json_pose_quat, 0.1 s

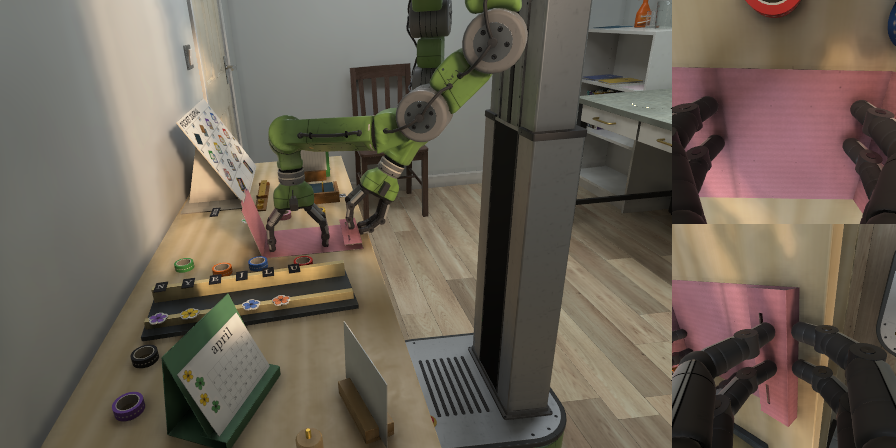R 287 -26 22, 54 1 -84, -84 -1 -54, 12, tips 19 -14 146, 18 14 146, -18 15 147, -18 -15 147. L 433 26 15, 0 0 -100, 100 0 0, 108, tips 18 62 147, 18 -62 147, -18 -62 147, -18 62 146. Base. Camera 386 1067 503, -4 -92 -40, -100 7 -7
{"right": {"position": [0.287, -0.026, 0.022], "rotation": [0.199, -0.682, 0.676, -0.196], "gripper": 0.012, "thumb": [0.019, -0.014, 0.146], "index": [0.018, 0.014, 0.146], "middle": [-0.018, 0.015, 0.147], "ring": [-0.018, -0.015, 0.147]}, "left": {"position": [0.433, 0.026, 0.015], "rotation": [0.002, -0.707, -0.707, 0.001], "gripper": 0.108, "thumb": [0.018, 0.062, 0.147], "index": [0.018, -0.062, 0.147], "middle": [-0.018, -0.062, 0.147], "ring": [-0.018, 0.062, 0.146]}, "base": [0.000, 0.000, 0.000]}

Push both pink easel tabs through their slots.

{"right": {"position": [0.286, -0.026, 0.021], "rotation": [0.198, -0.682, 0.676, -0.195], "gripper": 0.013, "thumb": [0.019, -0.015, 0.146], "middle": [-0.018, 0.014, 0.146], "ring": [-0.018, -0.015, 0.146]}, "left": {"position": [0.431, 0.027, 0.006], "rotation": [-0.001, -0.705, -0.709, -0.001], "gripper": 0.093, "index": [0.018, -0.057, 0.149], "middle": [-0.018, -0.060, 0.147], "ring": [-0.018, 0.059, 0.148]}}
